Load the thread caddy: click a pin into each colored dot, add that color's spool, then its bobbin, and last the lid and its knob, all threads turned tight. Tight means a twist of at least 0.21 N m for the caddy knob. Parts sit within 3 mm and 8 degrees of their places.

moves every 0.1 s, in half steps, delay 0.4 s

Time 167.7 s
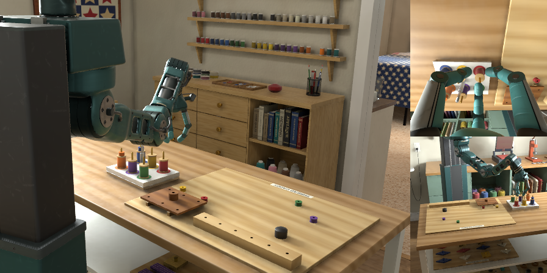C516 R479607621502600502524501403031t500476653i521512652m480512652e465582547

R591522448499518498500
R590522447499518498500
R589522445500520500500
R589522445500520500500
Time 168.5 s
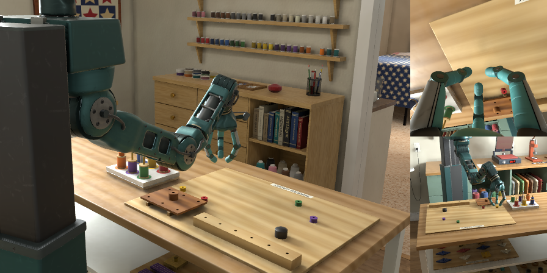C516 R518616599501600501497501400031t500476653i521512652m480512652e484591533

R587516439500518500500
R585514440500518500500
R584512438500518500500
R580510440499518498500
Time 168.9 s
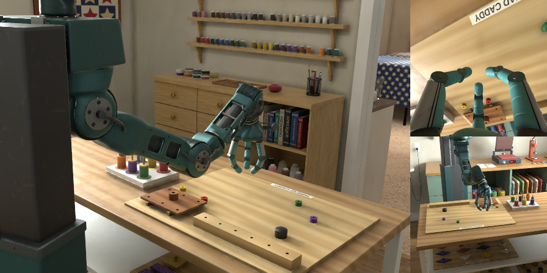C516 R537621586500600500484500401031t500476653i521512652m480512652e493592525

R571508444499516498500
R558510452500512500500
R544512465500508500500
R530514478500506500500
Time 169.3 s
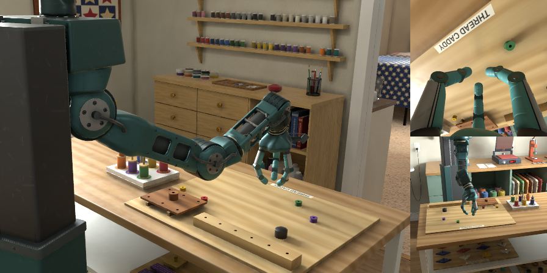C516 R555624572500600500470500405031t500476653i521512652m480512652e501588518

R513510490
hold
hold
hold
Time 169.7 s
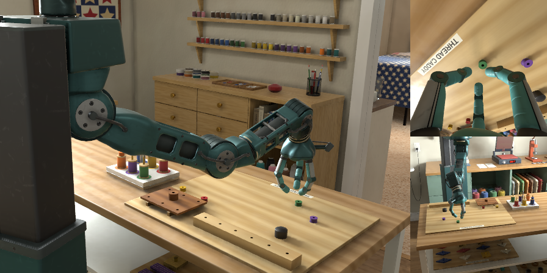C516 R566626563499600500462500407031t500476653i521512652m480512652e506585513

hold
R500512500
R502524499
R500530500
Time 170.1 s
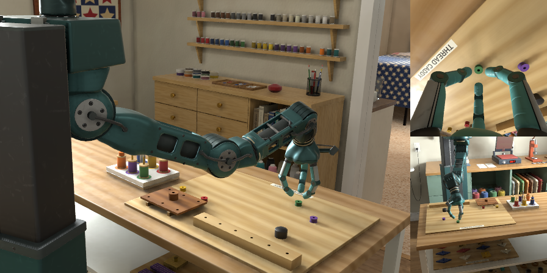C516 R567627562499600500462500408031t500476653i521512652m480512652e506585513

R501526502
R500522500
R500514500t500503500i498499500m502499500
R500508500t500505500i496498500m504498500
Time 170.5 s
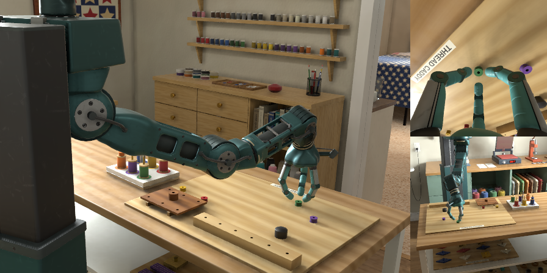C516 R568631562500600500462500408031t500476653i521512652m480512652e506586513

R500502500t500505500
Rt500505500i496498500m504498500
Rt500505500i496498500m504498500
Rt500505500i496498500m504498500
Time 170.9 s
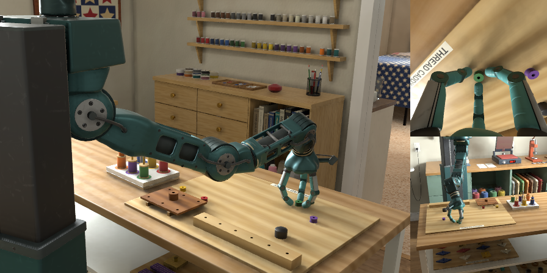C516 R568634563500600500462500408028t500478653i519511652m481511652e505587512

Rt500505500i496498500m504498500
R500498500t500502499i498499499m502499499
R500494500t500505497i494497496m506497496
R500484500t500508495i490494494m510494494
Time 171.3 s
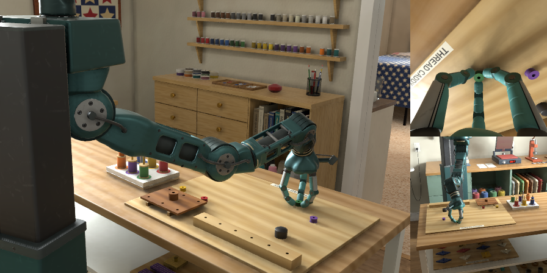C516 R568634563500600500462500408019t500483653i515509652m485509653e505587512

R500474500i489494494m511494494
R500468500
R500470500
R500482500
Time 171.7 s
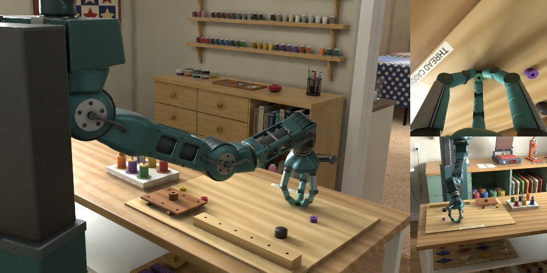C516 R568633562499600500462500408016t500485652i515508652m486508652e506587512

R500494500
hold
hold
hold
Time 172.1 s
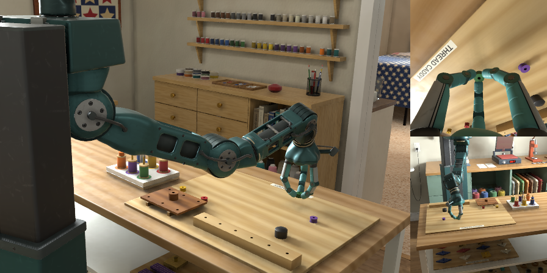C516 R568627562500600500462500408015t500485652i514508652m486508652e506585513

R500492500e498496501
R500480500e498484501
R500466500e498472501
R500456500e498464501
R500458500e498464501
R500464500e498466501
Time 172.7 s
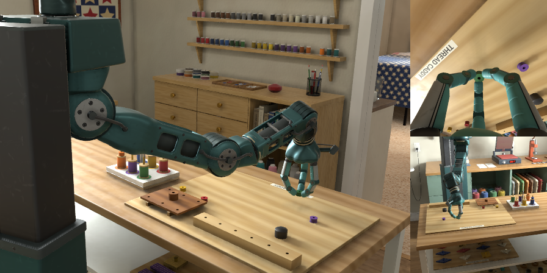C516 R568625562500600500462500408015t500485652i514508652m486508652e506584513

R498468501e497468499
R500468500e497468499
R500468500e497468499
R500466500e497468499
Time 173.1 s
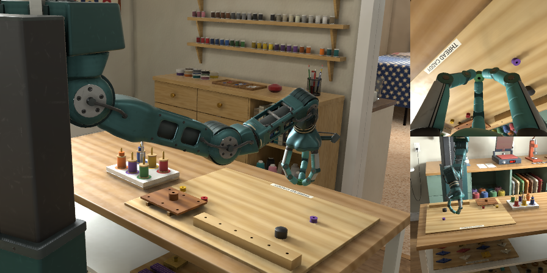C516 R568615562500600500462500408015t500485652i514508652m486508652e507576513

R500468500e497468499
R500468500e497468499
R500470500e497468499
R500466500e497466499
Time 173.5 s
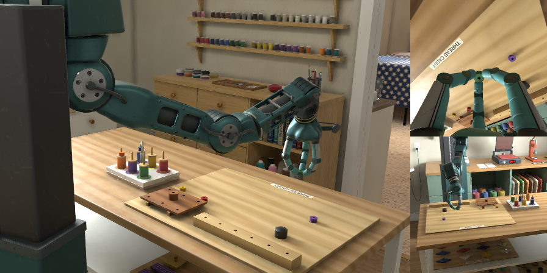C516 R568609562500600500462500408015t500485652i514508652m486508652e507569513

R500464500e497466499
R500464500e497466499
R500466500e497466499
R500466500e497466499
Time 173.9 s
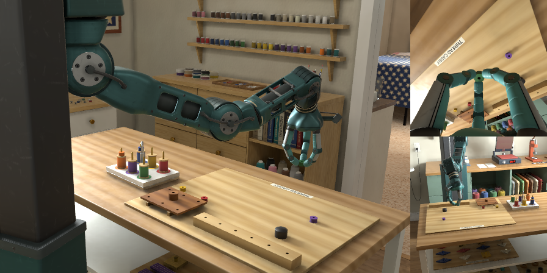C516 R568602562500600500462500408015t500485652i514508652m486508652e507561513

R500470500e497468499
R500480500i489495495m511495495e497472499
Ri489495495m511495495e497484497
Ri489495495m511495495
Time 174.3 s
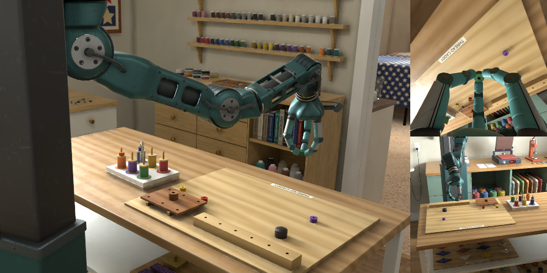C516 R568594562500600500462500408015t500485652i514508652m486508652e507554513

Ri489495495m511495495
Ri489495495m511495495
Ri489495494m511495494
R491494504i489495494m511495494
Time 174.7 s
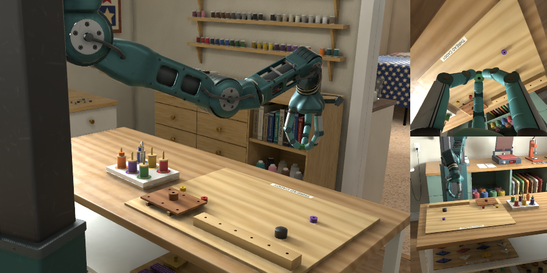C516 R568592562500600500462500408015t500485652i514508652m486508652e506550513

R473488512499496498500i489495494m511495494
R450488525499490498500t500507497i489495495m511496495
R424494536500486500500i489495495m511496495
R408502543500482500500i489495495m511496495
R401510544500480500500i489495495m511496495
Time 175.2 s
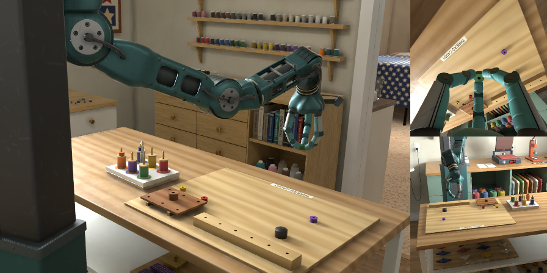C516 R566591563500600500462500407015t500485652i514508652m486508652e505552514

R401514542498480501500i489495495m511496495
R400518540498480501500i489495495m511496495
R400520540501480502500i489495495m511496495
R399522539501480502500i489495495m511496495
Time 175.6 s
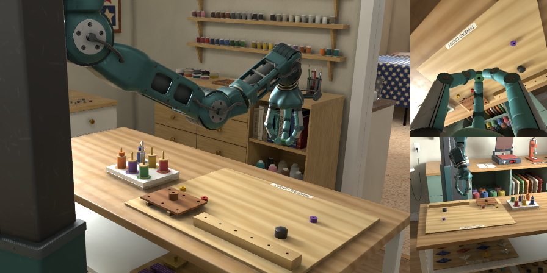C516 R550591571501600500473500404015t500485652i514508652m486508652e496562518

R398522537498478501500i489495494m511496494
R399524534498478501500i489495494m511496494
R399524534500478500500i489495494m511496495
R399524534501478502500i489496495m511496495
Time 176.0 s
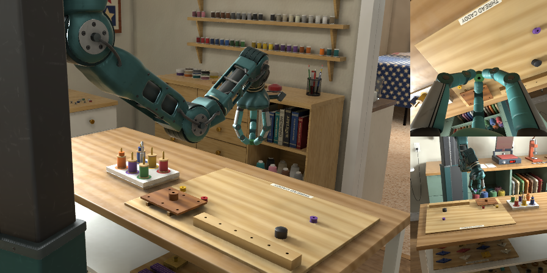C516 R528595580501600500488500401015t500485652i514508652m486508652e484570521

R398524532501476502500i489496495m511496495
R397524529500476500500i489496495m511496495
R399522528500476500500i489496495m511496495
R396520527500476500500i489496495m511496495
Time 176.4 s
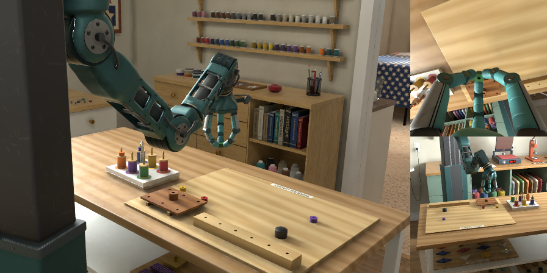C516 R506600588501600500504499400015t500485652i514508651m486508651e473576523

R396516527500476500500i489496495m511496495
R397514524500476500500i489496495m511496495
R401514523501478502500i489496495m511496495
R412512519501480502500i489496495m511496495
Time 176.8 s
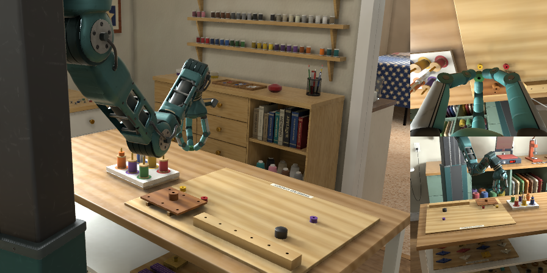C516 R481605595502600500525499403015t500485652i514508652m486508651e462579525

R428512515500484500500i489496495m511496495
R450514511500488500500i489496495m511496495
R468514508501492502500i489496495m511496495
Ri489496495m511496495
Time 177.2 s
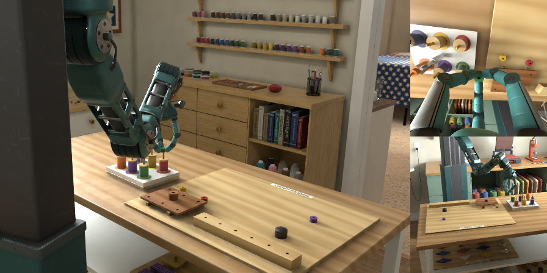C516 R462608599502600500538499408015t500485652i514508652m486508651e452580526

R497502499i489496495m511496495
Ri489496495m511496495
Ri489496495m511496495
R500502500i489496495m511496495
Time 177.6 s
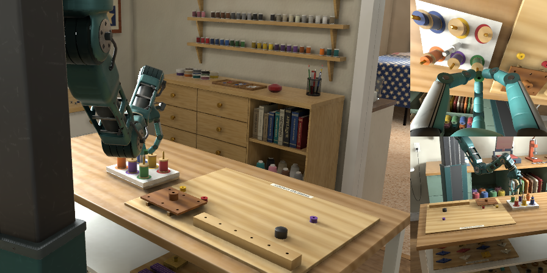C516 R452611602502600500546499411015t500485652i514508652m486508651e449581527

R502508499i489496495m511496495
R502514499t500506497i489496495m511496495
R502514499i489496494m511496495
R500510500i489496494m511496495
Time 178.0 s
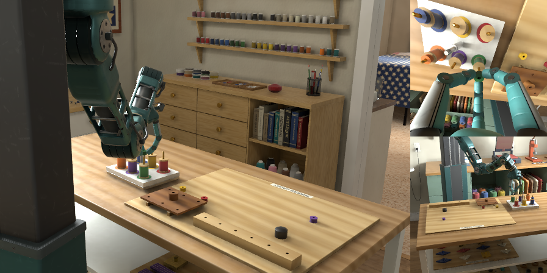C516 R452611602501600500546500411015t500485652i514508652m486508651e449581527

R500504500i489496495m511496495
Ri489496495m511496495
Ri489496495m511496495
Ri489496495m511496495
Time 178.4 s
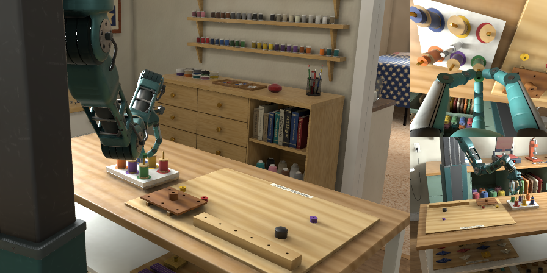C516 R452614601501600500546500411015t500485652i514508651m486508651e449582526

R500504500i489496495m511496495
R500514500i489496495m511496495
R500522500i488496495m511496495
R500524500i488496495m511496495
R500520500t500504498i493498497m507498497
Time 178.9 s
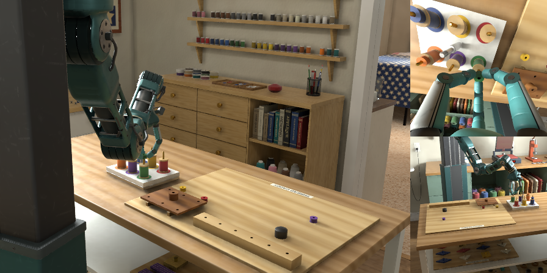C516 R452614601501600500546500411015t500485652i514508651m486508651e449582525

Rt500501500i499500500m501500500
R500502500500498500500t500499500i501500500m499500500
Rt500498500i501501500m499501500
Rt500498500i502501500m498501500
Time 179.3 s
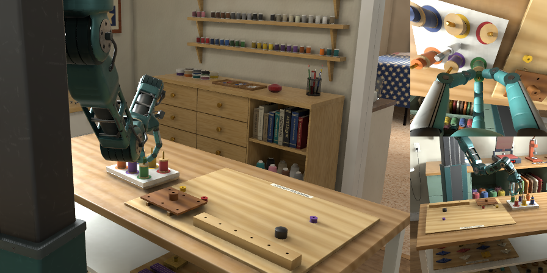C516 R452618601501600500546500411015t500485652i514508652m486508651e449583524

Rt500497500m498501500
Ri502501500m498501500
Rt500497500
R499490498m498501500
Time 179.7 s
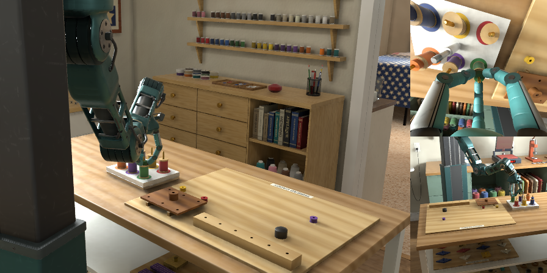C516 R452619601501600500547500411019t500483652i516509652m484509652e449583524

R499470498t500498500i501501500
R505452498500492500500
R518448492498480501500
R533458485499470503500t500497500i502501500m498501500
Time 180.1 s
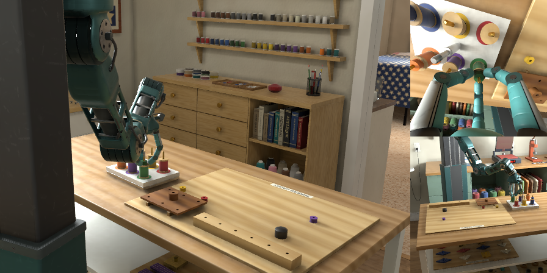C516 R452619601501600500547500412024t500480652i518510652m483510652e449583524

R544480480499466503500
R547502479501466502500t500498500
R547520477501466502500
R544532476499466503500
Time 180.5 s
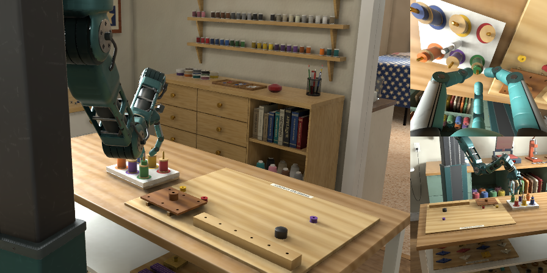C516 R455609600501600500555499417027t500478652i519511652m481511652e452580527

R543536479500466504500
R541538479502466504500
R540538478501466502500
R542538477501466502500
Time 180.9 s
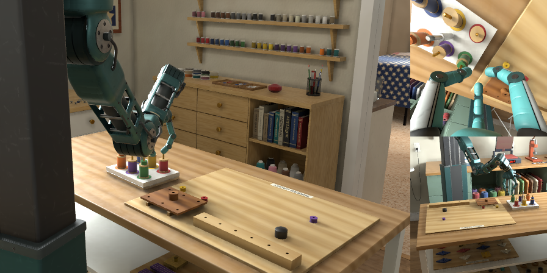C516 R465611595499600501575501433031t500476652i520512652m480512652e459579526

R543534479503466501500
R540530478503468501500
R535522480503472501500
R527516486501478502500
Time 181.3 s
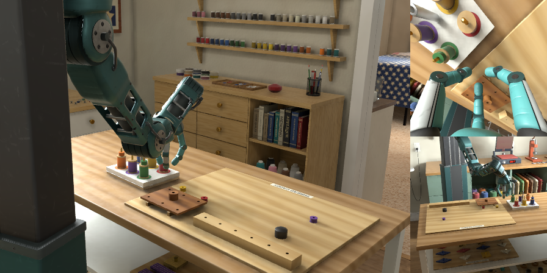C516 R474619590497600501589503454031t500476652i520512652m480512652e465579524

R519514489500484500500
R512510492500490500500
hold
hold
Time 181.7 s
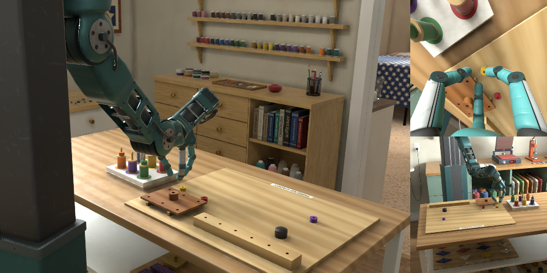C516 R482625586495600502597505476031t500476652i520512652m480512652e469577524

R500500500
hold
R501506502
R501518502
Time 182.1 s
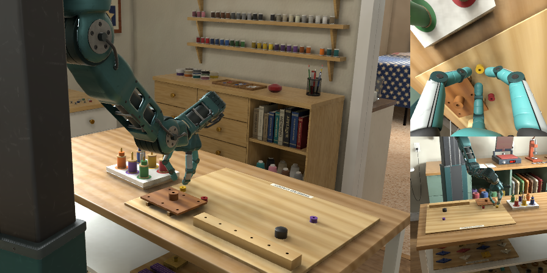C516 R484627585495600502598505482031t500476652i520512652m480512652e470576524

R501526502
R499528503
R499524503
R501518502502500499500
R500512500t500504500i496498500m503498500
hold
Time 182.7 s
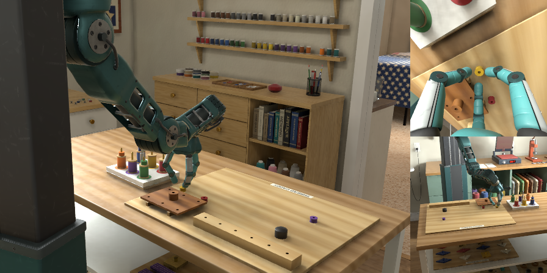C516 R484631585495600501598505481031t500476652i520512652m480512652e470576524

R500502500t500504500
Rt500504500i496498500m503498500
Rt500504500i496498500m503498500
Rt500504500
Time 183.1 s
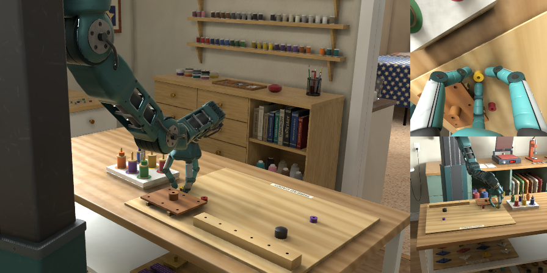C516 R484634585495600502598505482028t500478652i519511652m481511652e470576524

R500500500t500504500i496498500m503498500
R500496500t500501500i499499500m501500500
R499490498t500504498i495497497m505497498
R500480500t500507496i490495494m509495495
